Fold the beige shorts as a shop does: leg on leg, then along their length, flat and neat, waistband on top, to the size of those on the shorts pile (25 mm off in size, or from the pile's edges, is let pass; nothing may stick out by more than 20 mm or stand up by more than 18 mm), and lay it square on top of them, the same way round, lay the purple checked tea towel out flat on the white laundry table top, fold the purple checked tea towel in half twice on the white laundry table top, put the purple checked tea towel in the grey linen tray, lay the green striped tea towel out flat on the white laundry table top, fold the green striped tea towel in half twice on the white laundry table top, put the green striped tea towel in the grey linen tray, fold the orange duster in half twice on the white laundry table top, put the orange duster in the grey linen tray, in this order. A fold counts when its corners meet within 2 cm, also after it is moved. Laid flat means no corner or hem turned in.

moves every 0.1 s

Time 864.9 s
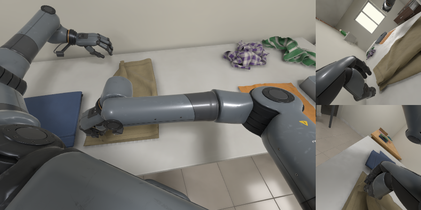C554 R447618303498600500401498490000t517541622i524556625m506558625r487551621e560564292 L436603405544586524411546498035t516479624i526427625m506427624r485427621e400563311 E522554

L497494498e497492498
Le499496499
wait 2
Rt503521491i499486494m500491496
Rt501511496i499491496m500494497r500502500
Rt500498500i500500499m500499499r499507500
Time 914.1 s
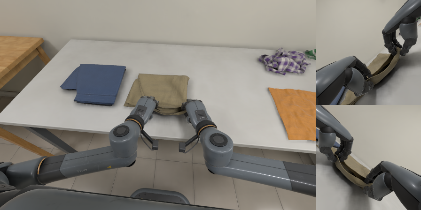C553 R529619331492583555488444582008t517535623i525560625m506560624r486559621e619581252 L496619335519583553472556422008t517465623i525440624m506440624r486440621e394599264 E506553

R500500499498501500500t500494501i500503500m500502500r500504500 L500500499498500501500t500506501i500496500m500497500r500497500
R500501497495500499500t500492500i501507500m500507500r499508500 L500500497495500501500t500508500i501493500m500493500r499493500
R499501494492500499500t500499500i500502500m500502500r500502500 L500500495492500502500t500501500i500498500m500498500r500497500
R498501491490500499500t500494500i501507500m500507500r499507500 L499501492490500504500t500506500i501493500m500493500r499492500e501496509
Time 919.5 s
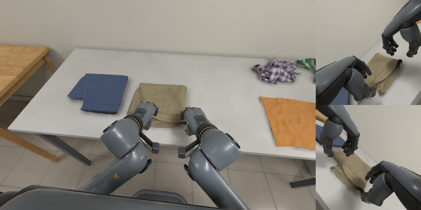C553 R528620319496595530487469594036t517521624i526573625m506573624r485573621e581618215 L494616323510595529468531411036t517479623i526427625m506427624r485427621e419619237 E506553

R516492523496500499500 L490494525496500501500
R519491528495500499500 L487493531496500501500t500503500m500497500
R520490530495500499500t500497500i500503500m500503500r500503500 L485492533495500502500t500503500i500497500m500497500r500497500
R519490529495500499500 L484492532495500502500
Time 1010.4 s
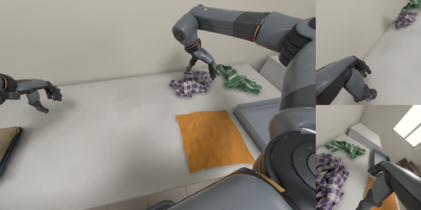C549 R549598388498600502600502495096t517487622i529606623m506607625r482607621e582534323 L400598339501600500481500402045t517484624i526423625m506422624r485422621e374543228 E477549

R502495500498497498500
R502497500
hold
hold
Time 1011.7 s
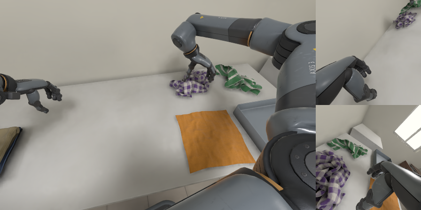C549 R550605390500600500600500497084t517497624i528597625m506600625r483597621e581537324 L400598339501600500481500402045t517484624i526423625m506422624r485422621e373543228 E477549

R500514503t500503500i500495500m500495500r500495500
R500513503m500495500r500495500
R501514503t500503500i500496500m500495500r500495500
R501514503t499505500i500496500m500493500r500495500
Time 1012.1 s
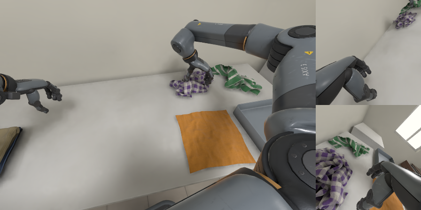C549 R550612391500600500600500497076t517500624i528592625m506594625r483591621e579540326 L400598339501600500481500402045t517484624i526423625m506422624r485422621e374543228 E477549

R500513503t499508500i500496500m500495500r500495500
R500513503t500505500i500496500m500495500r500495500
R501514502t500508500i500496500m500495500r500495500
R501514502t500504500i499493500m500493500r500495500
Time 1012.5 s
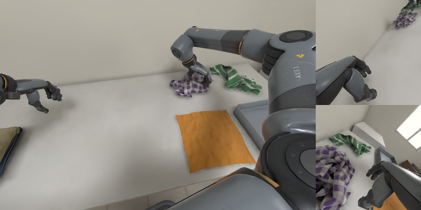C549 R551617392500600500600500497064t517507624i527587625m506588625r484586621e578543327 L400598339501600500481500402045t517484624i526423625m506422624r485422621e374543228 E477549

R500514503t500508500i500496500m500495500r500495500
R500514503t500503500i499494500m500495500r500495500
R501514502t500507500i500495500m500495500r500495500
R500513503t500504500i499493500m500493500r500495500
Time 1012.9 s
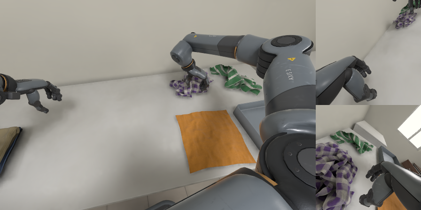C549 R551624393500600500600500497050t517514624i527580625m506581625r484580621e576546328 L400598339501600500481500402045t517484624i526423625m506422624r485422621e374543228 E477549

R500514503t500508500r500495500
R501513502t500505500i500495500m500495500r500495500
R501512502i499494500m500495500r500495500
R500510502t500505499i499494500m500495500r500495500
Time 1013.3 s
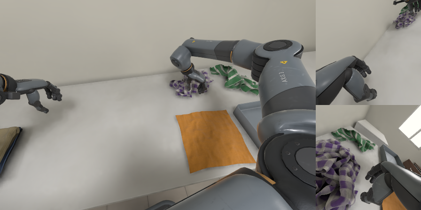C549 R551630395500600500600500497036t517520624i526573625m506574625r485574621e574549329 L400598339501600500481500402045t517484624i526423625m506422624r485422621e373543228 E477549

R500508501t500505500i499495500m500495500r500495500
R500506501t500505499m500499500
Rt501510498i500494499m500497499
Rt500501500i500498500m500499500r500499500
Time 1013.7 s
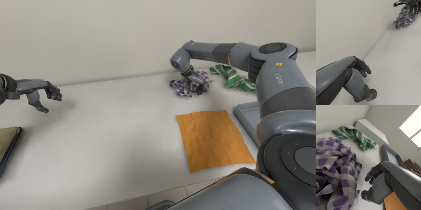C549 R551633395500600500600500497025t517527623i525568625m506570624r485569621e573550329 L400598339501600500481500402045t517484624i526423625m506422624r485422621e374543228 E477549

Ri500501500m500498500
Ri500502500
hold
R500500500500501500500
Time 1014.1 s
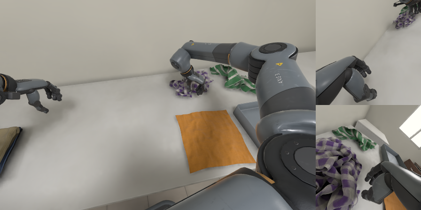C549 R551633395500600500600500497025t517526624i525568625m506568624r485568621e573550329 L400598339501600500481500402045t517484624i526423625m506422624r485422621e373543228 E477549

R500502500
R500505500
R500508500
R499512501
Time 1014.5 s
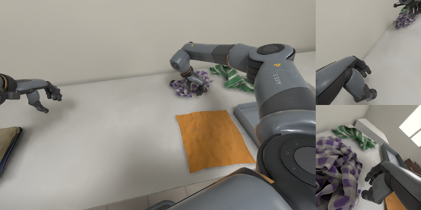C549 R551634395500600500600500496025t517526624i525568624m506568624r485568621e572551329 L400598339501600500481500402045t517484624i526423625m506422624r485422621e373543228 E477549

R499514501
R499513500
R500510500501500500500
R500507501
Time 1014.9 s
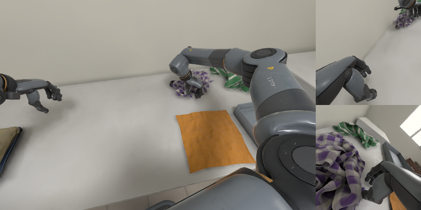C549 R551640395500600500600500496025t517526624i525568624m506568624r485568621e570554330 L400598339501600500481500402045t517484624i526423625m506422624r485422621e374543227 E477549

R499504500
hold
R500500500
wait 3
R500501500
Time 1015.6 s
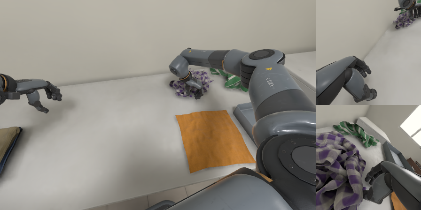C549 R550641396500600501600500496025t517526624i525568624m506568624r485568621e570555330 L400598339501600500481500402045t517484624i526423625m506422624r485422621e373543228 E477549

R500502500
R500503500
R500503500
R500503500
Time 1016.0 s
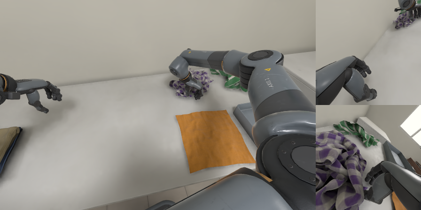C549 R550642396500600501600500496025t517526624i525568624m506568624r485568621e570556330 L400598339501600500481500402045t517484624i526423625m506422624r485422621e373543228 E477549

R500503499
R500503499
R500504500
R500504500
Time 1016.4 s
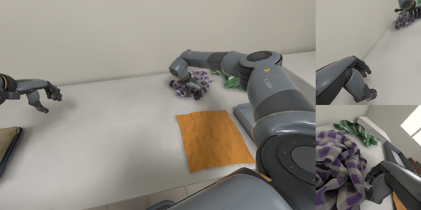C549 R550643396500600501600500496025t517526624i525568624m506568624r485568621e569556330 L400597339501600500481500402045t517484624i526423625m506422624r485422621e374543228 E477549

Rt500499500
R501504500
hold
hold
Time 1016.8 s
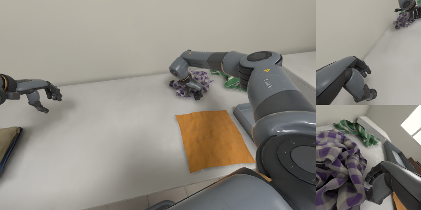C549 R550643396499600501600501496026t517526623i525568624m506568624r485568621e570556330 L400597339501600500481500402045t517484624i526423625m506422624r485422621e374543228 E477549

Rt500499500
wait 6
Rt501500500r500496500
Rt501505499i500498499m500499499r501494500
Rt500501500i500500501m500499500r500497500
Rt501506500i500498500m500498500r500497500
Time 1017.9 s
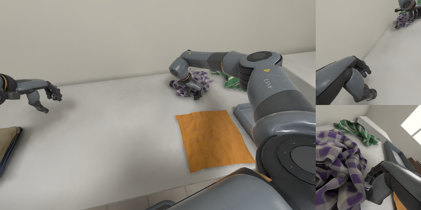C549 R550644396499600501600501496023t517527623i525567625m506567624r486564621e570556330 L400597339501600500481500402045t517484624i526423625m506422624r485422621e374543228 E477549

Rt501510498i500495499m500497500
R501504500t500500501i500499500m500499501r500503500
Rt500499500i500499500m500500501r500499500
Rt500501500i500498500m500499500r500497500
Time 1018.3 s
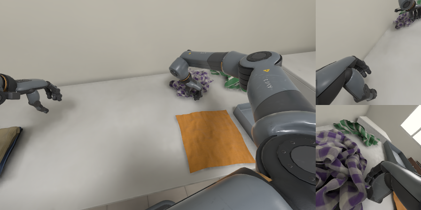C549 R550644396500600501600500496017t517532622i525565624m506565625r486564621e569556331 L400597339501600500481500402045t517484624i526423625m506422624r485422621e374543228 E477549

Rt501507499i500494499m500497499r500495500
Rt501513496i499491497m500495498
Rt501513496i499492498r500498500
Rt500506498i500496499r500498500
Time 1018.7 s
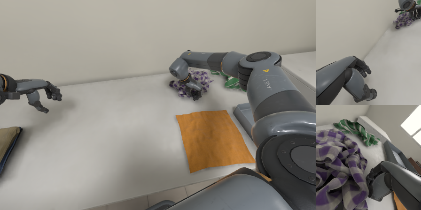C549 R551644396500600501600500496000t518543619i524556622m506561623r486560621e569557330 L400598339501600500481500402045t517484624i526423625m506422624r485422621e374543228 E477549

Rt500504499i500497500m500498500r500498500
R499502500t500503499m500498500r500498500
R499503500
Rt500502500m500498500r500498500
Rt500500501
Rt500499501i500500501r500498500
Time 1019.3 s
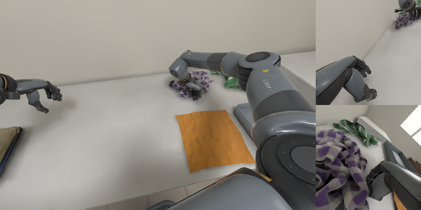C549 R551644396500600501600500496000t518544620i524555623m506559623r487556621e569557331 L400597339501600500481500402045t517484624i526423625m506422624r485422621e374543228 E477549

Rt500502500i500498500m500498500
hold
Rt501508497i500494498m500496499r500499500
Rt501508497r500499500
Rt502515494i499490496m500494498
Rt502516493i499490496m500494498r500499500
Ri499489496m500494498r500499500
Rt503515493m500494498r500498500
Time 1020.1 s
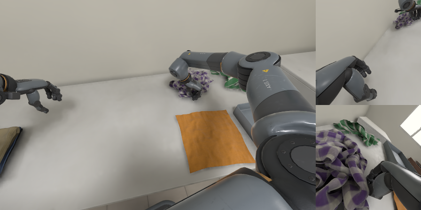C549 R551644396500600501600500496000t517546620i524554623m506557623r487554621e569557331 L400597339501600500481500402045t517484624i526423625m506422624r485422621e374543228 E477549

Rt503516492i499488495m500493497
Rr500498500
Rm500493497
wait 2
R500498500
R500495499
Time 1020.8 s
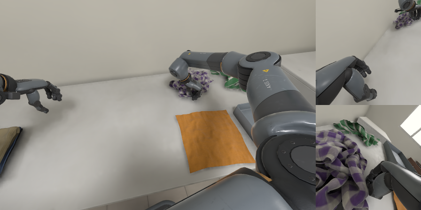C549 R551644396500600501600500496000t517547620i524554623m506556624r487552621e569556330 L400597339501600500481500402045t517484624i526423625m506422624r485422621e374543228 E477549

R499490497
R499485496i499487495
R499482496
R498482495
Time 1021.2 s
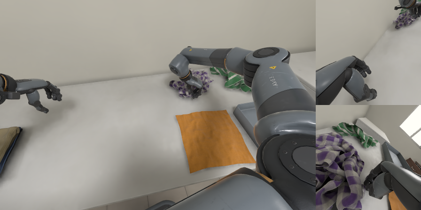C549 R550638394500600501600500496000t516547619i524554624m506555623r487552621e572553330 L400597339501600500481500402045t517484624i526423625m506422624r485422621e373543228 E477549

R498483494t504516493i499487494m500494498r500499500
R498484493
R498484492
R497485491t504517492i499486494m500494497r500499500
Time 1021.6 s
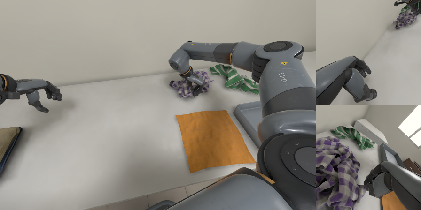C549 R549631391500600501600500496000t516547620i524554624m506554624r487551621e575549328 L400597339501600500481500402045t517484624i526423625m506422624r485422621e373543228 E477549

R497487491
R497489492m500493497
R497491494r500499500
R498494496
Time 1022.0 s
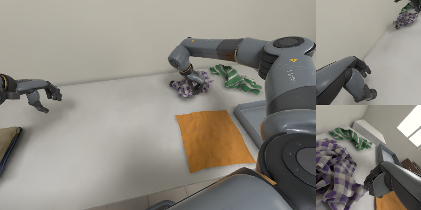C549 R548625388500600501600500496000t516548620i524554624m506554624r487550621e577546327 L400597339501600500481500402045t517484624i526423625m506422624r485422621e373543228 E477549

Ri499485494
R500499499
hold
Rt504518491i499485493
R500499500
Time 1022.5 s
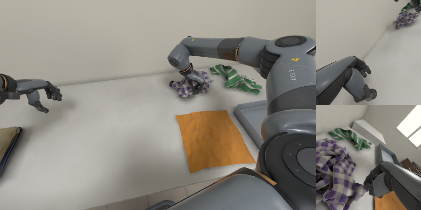C549 R547625387500600501600500496000t516548620i524554624m506554624r487550621e578545327 L400597339501600500481500402045t517484624i526423625m506422624r485422621e373543228 E477549

R500493501500498500500
R500484502500496500500
R499475502500493500500
R498468502500491500500
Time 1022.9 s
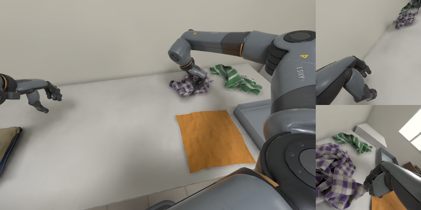C549 R547616388500600500600500504000t516548620i524554624m506554624r487550621e579542326 L400598339501600500481500402045t517484624i526423625m506422624r485422621e373543227 E477549

R497465502500491500500
R497465503500491500500
R497466502499491500500
R497467501499490500500
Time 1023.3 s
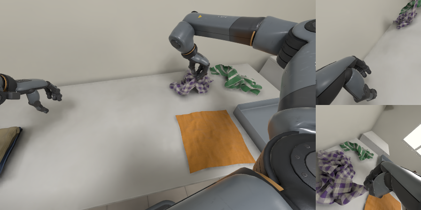C549 R546601389500600500598500519000t516548620i524554624m506554624r487550621e582536323 L400598339501600500481500402045t517484624i526423625m506422624r485422621e374543228 E477549

R496467500500490500500
R496467499500490500500
R495467499501489499500
R494467498502487497500
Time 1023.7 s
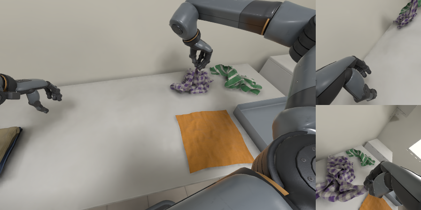C549 R544586389501600501594499535000t516548620i524554624m506554624r487550621e585530320 L400597339501600500481500402045t517484624i526423625m506422624r485422621e373543228 E477549

R493467497502486497500
R491468496502486498500
R490468496502486498500
R488468495502486497500
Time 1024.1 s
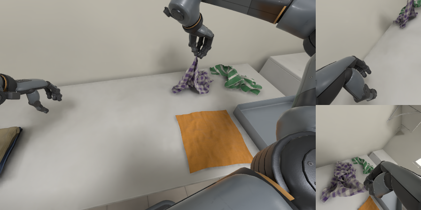C549 R540572388504600505584494554000t516548620i524554624m506554624r487550621e587526317 L400597339501600500481500402045t517484624i526423625m506422624r485422621e373543228 E477549

R487469494502486497500m500493497
R486469494502486498500
R485469493502486498500
R484469492502486497500r500499500
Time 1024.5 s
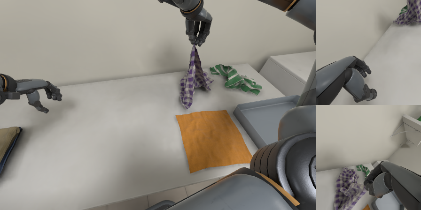C549 R533558385507599509570489571000t516548620i524554624m506553624r487550621e588522315 L400598339501600500481500402045t517484624i526423625m506422624r485422621e373543228 E477549

R484469492502486497500e499489495
R483471491502486498500
R484474491502488498500
R486477492502489498500
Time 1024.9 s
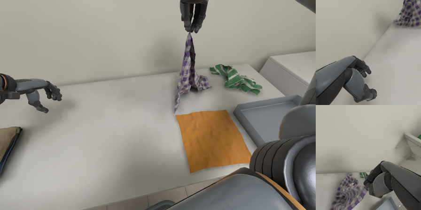C549 R526546381508599514554484583000t516548620i524554624m506553624r487549621e588518313 L400597339501600500481500402045t517484624i526423625m506422624r485422621e374543228 E477549

R489483494501492499500
R492488496500495500500
R496494498500497500500
R499498499
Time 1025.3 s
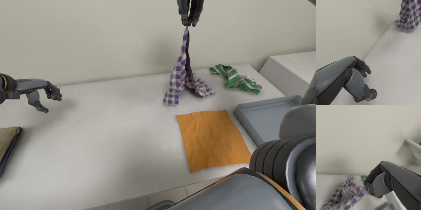C549 R523541380508599515547483586000t516548620i524554624m506553624r487549621e587517313 L400597339501600500481500402045t517484624i526423625m506422624r485422621e374543228 E477549

hold
hold
hold
R500499500 L500499500
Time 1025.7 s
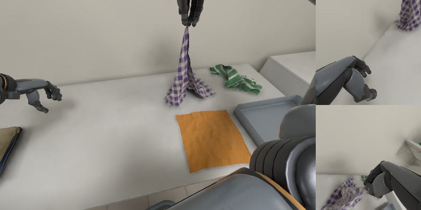C549 R523541380508599515547483586000t516548620i524554624m506553624r487549621e587517313 L400597339501600500481500402045t517484624i526423625m506422624r485422621e373543228 E477549

R500496500e500495500 L500496500e500496500
R500491500e500490500 L500491500e500491500
R500487499e500486500 L500487500e500486500
R501483499e500482500 L500483499e500482500
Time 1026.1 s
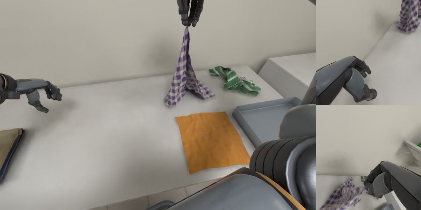C549 R523541380508599515547483586000t516548620i524554624m506553624r487549621e587517313 L400597339501600500481500402045t517484624i526423625m506422624r485422621e374544228 E477549

R500479500e500479500 L500479499e500479500
R500475500e499477500 L500475500e500477500
R500473499e499477500 L500473500e500477500
R500474499e499478500 L500475500e500478500
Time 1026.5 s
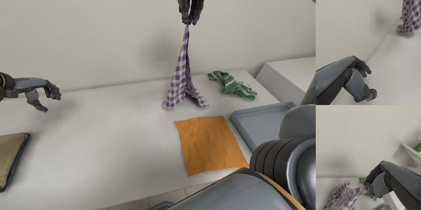C549 R523540380508599515547483586000t516548620i524554624m506553624r487549621e587517313 L400596339500600500481500402045t517484624i526423625m506422624r485422621e374543227 E477549

R500479500e499480500 L501479500e500480500
R500482500e500481500 L500482500e500481500
R500482500e500481500 L500481500e500481500
R500481500e500481500 L500480500e500481500
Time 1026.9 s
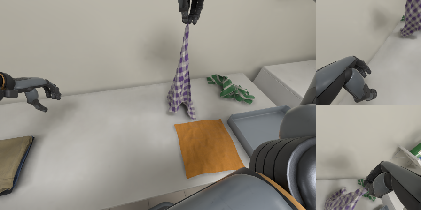C549 R523540380508599515547483586000t516548620i524554624m506553624r487549621e587517312 L400596339501600500481500402045t517484624i526423625m506422624r485422621e374543227 E477549

R500481500e500481500 L500481500e500481500
R500480499e500481501 L500481499e500481500
R500478499e500479500 L500478500e500479500
R500480500e500479500 L500480500e500479500
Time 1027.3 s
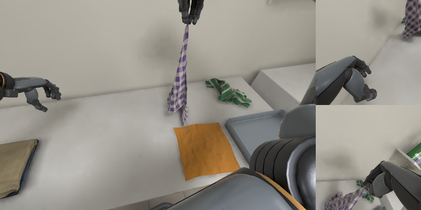C549 R523539380508599515547483586000t516548620i524554624m506553624r487549621e587517313 L400596339501600500481500402045t517484624i526423625m506422624r485422621e374543227 E477549

R500480500e500479500 L500480500e500479500
R500479500e500479500 L500479500e500479500
R500478500e500479500 L500479500e500479500
R500480499e500480500 L500480499e500480500
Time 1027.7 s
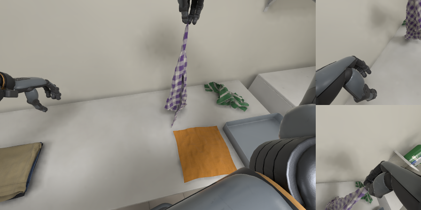C549 R523540380508599515547483586000t516548620i524554624m506553624r487549621e587517313 L400596339501600500481500402045t517484624i526423625m506422624r485422621e374543228 E477549

R500481499e500480500 L501480499e500481500
R501480500e500480500 L500480500e500480500
R501479500e500480500 L500480500e500480500
R500479500e500480500 L500480500e500480500
